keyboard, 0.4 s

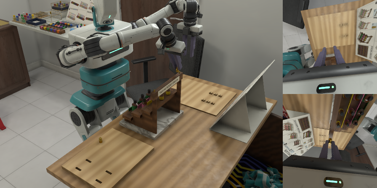R 158 618 1313, 28 88 37, -80 0 60, 14. L 239 640 1519, 0 100 0, 80 0 -60, 32. Base. Camera 922, -2 51 86, 100 3 0

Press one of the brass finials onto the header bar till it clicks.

R> d7 f2 w10 x14
